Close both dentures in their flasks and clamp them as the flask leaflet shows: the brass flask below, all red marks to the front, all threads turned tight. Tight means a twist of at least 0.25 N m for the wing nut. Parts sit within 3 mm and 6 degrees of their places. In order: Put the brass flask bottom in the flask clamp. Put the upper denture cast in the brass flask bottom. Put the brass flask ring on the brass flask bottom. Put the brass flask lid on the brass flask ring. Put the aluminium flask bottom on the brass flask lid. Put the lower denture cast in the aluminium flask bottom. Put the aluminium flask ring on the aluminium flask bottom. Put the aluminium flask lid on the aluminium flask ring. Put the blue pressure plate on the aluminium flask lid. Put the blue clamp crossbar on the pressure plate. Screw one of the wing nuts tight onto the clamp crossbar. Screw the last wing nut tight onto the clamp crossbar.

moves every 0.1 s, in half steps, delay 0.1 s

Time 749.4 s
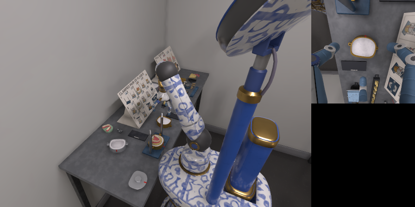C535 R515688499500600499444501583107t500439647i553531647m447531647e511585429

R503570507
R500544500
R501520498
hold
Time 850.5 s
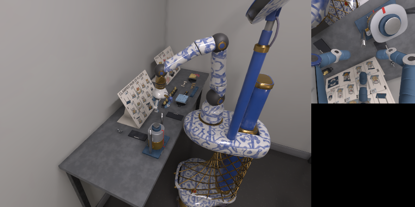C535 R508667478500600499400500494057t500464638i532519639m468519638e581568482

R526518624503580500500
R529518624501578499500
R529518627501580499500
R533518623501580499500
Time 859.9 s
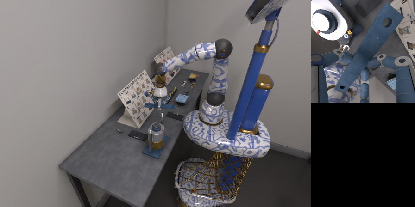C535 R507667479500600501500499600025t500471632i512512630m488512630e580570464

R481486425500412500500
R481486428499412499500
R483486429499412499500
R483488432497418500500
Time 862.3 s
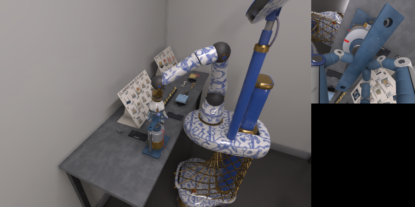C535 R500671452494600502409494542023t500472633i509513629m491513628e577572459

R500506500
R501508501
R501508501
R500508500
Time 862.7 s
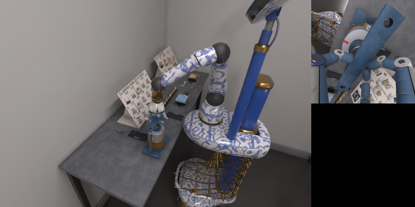C535 R500673452494600502409494542023t500472633i509513628m491513628e576573458

R500506500
R501508501t500519487i497486493m503486493
R501508501
R500508500
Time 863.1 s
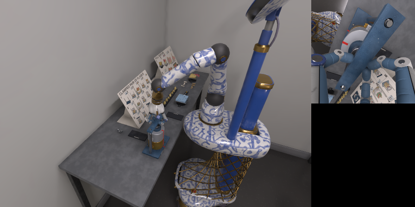C535 R500676452494600502409494542023t500472633i509513628m491513628e575573457

R500506500
R500506500
R503506500
R503508500
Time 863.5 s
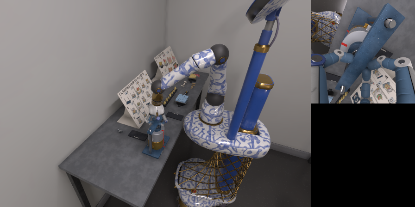C535 R500678452494600502409494542023t500472632i509513628m491513628e574574455

R500508500i498486494m502486494
R500508500
R500506500
R501506501
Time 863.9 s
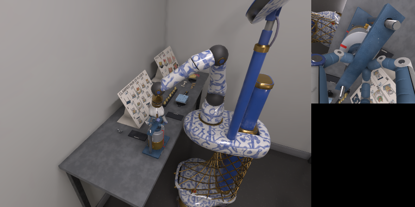C535 R500680451494600502409494542023t500472632i509513629m491513628e573574454

R501508501
hold
R500496500
hold
hold
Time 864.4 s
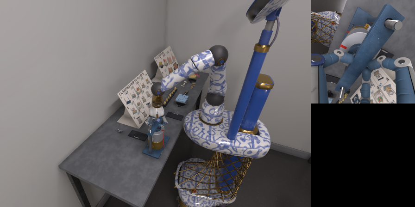C535 R500680451494600502409494542023t500472631i509513628m491513628e573574454

hold
Ri499486495m501486495
hold
R501500501t500510495i498494498m502494498
Rt500500499i499500500m501500500
Rt500499501i501500500m499500500
R503500500t500499503i502501500m498501500
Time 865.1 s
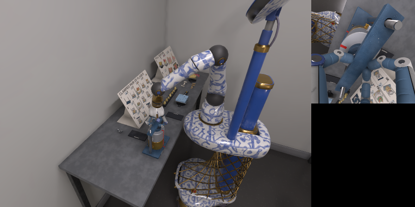C535 R500680452494600502409494542024t500472632i509514629m491514629e573574454

R504500499t500499503i503501500m497501500
R506500497t500497506i503501500m497501500
R506500497t500497505i503500500m497500500
R506502497t500494505i503500500m497500500
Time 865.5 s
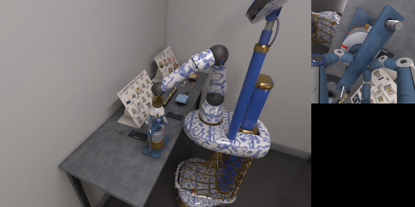C535 R501680451494600502409494542028t500472633i511516629m489516629e573574455

R504494499t500495502
R504476499t500493502m498499500
R494464503501498501500t500497500i501498499
R475464511500496500500t500502498i502499500m497499500
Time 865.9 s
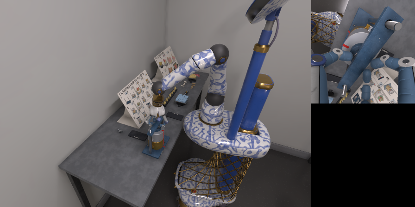C535 R501678451494600502409494542034t500468636i514517629m486516629e575573456

R443476523500490497500t500502498i509501502m491501502
R411490536500484497500t500501498i511501503m490501503
R391502544500480497500t500500497m491501503
R384512548500478497500t500501498i506500502m494500502
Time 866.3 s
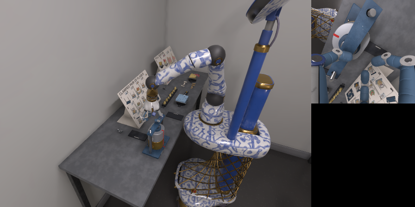C535 R491672455495600502407495535039t500469635i521516630m479516630e568576455

R383526550500476497500e390564492
R387542548500478500500e391572502
R394560547500480500500t500503500i497497500m503498500e395576514
R404574546500482500500e401582523
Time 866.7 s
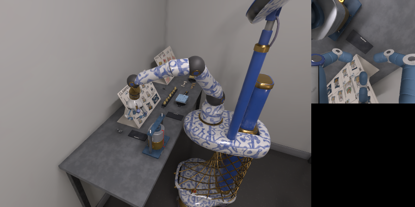C535 R467677465498600502402498520045t500469632i526516632m474516632e545589453

R410584543497482500500i497498500e410586531
R414588538497482500500t500502500m501499500
R418586537499484501500t500505498i496498498m503497498
R428576533499486501500t500501500i499499500m501499500
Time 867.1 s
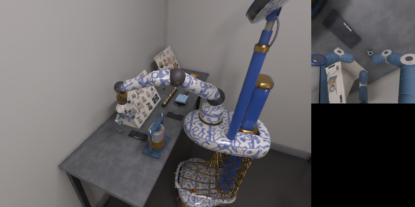C535 R448694474500600501400500507038t500472632i523513632m477514632e525608459

R446558526499490501500t500502499i496498499m503498499
R463538517500494503500t500498501i502501501m499501501
R480520509500496503500t500499501m499501501
R493508501
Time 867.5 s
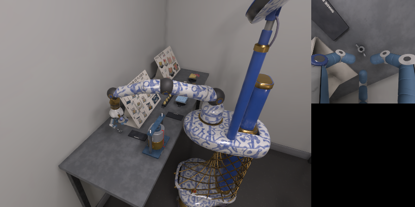C535 R437706480501600500400501499033t500475632i521512631m479512631e515625468

hold
hold
hold
R508508503500496500500
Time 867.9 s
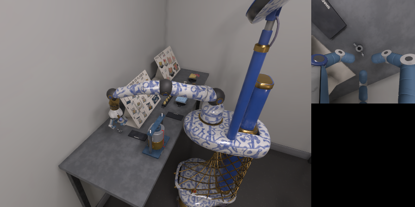C535 R436707480500600500400500498036t500474633i523513632m478513632e514626468

R517520506500492500500
R516536504501492501500
R508548503501494501500
R503556500
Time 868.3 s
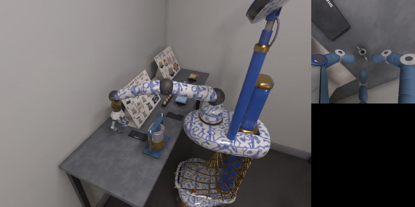C535 R438713481500600501400500494036t500474633i523513632m478513632e515624467

R501556501
R500546500
R500532500
R500518500
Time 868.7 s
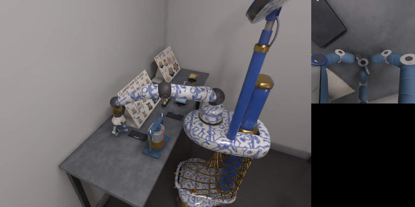C535 R438724481500600501400500493036t500474633i523513632m478513632e513630467

R501506501
hold
Rt500503500i498499500m502499500
Rt500506500i496498500m504498500
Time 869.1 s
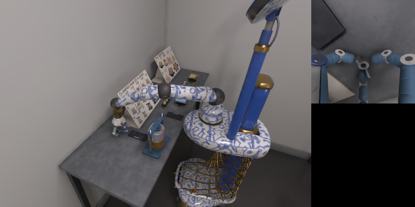C535 R439725481500600501400500493036t500474633i523513632m478513632e513631467

hold
Rt500504500i496498500m504498500
Rt500503500i496498500m504497500
Ri496498500
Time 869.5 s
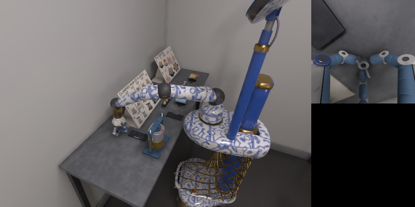C535 R439725481500600501400500493026t500480633i519511632m482511632e513631467

Rt500503500i496498500m504497500
Rt500503500i496498500m504498500
Rt500504500i496497500m504498500
Rt500504500i501500500m500501500
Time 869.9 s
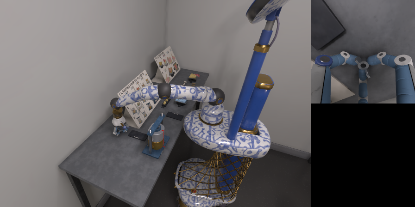C535 R439725481500600501400500493018t500483633i515509633m486508633e513631467

Rt500502498i496497497m504498497
Rt500507494i488493491m512493491
Rt500512490i480488484m519489484
Rt500514490i480488483m519489484
Ri481489484m518490485
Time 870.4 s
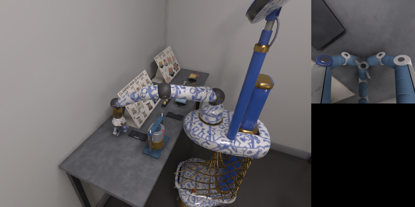C535 R439725481500600501400500493015t500484632i514508632m487507631e513631467

hold
hold
R500478500
R501454499
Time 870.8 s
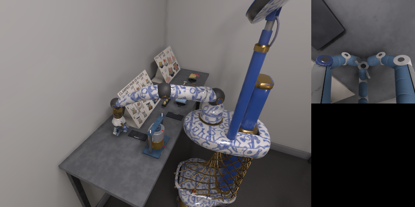C535 R439725481500600501400500493015t500485632i514509632m487507631e513631467

R507418493e518450487
R518392484e530430479
R535382470500498500500e544412470
R552388456500496500500e556406463
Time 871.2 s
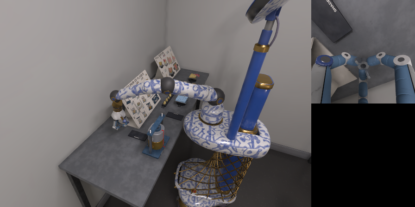C535 R441707479499600501400499493015t500485632i514509632m487507631e516621465

R568402440499496499500e568406457
R580418430500496497500
R589432425500494497500
R593442421500494497500
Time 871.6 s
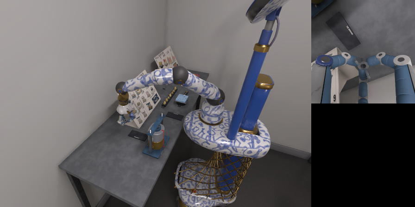C535 R455688467499600500401499490015t500485632i514509632m487507631e530601457

R596446418500494497500
R596446418
R596446418500496497500e590448483
R593446421500494497500
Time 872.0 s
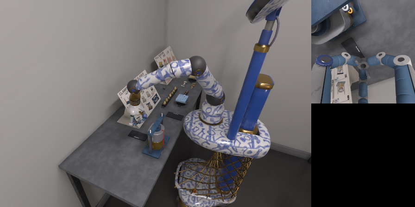C535 R475677450499600500401499487015t500485632i514509632m487507631e549586451

R585452426
R573458438501496499500
R552470456
R532482470500498497500
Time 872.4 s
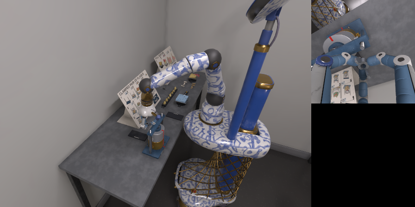C535 R491668436499600500401499483015t500485632i514509632m487507631e565578451

R514492486
hold
hold
hold
R500502500
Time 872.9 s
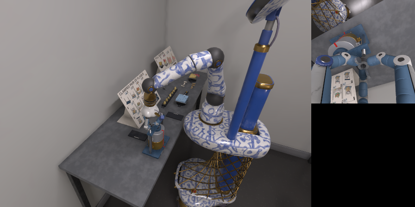C535 R494666433500600500402500483015t500485632i514509632m487507631e568577452

R499506499
R497508500
R499510501
R500512500
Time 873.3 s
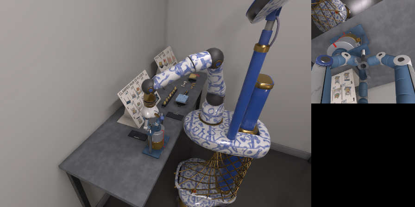C535 R493667433500600500402500483015t500485632i514509632m487507631e567577452

R501512499
R500510500
R500510500
R500512500
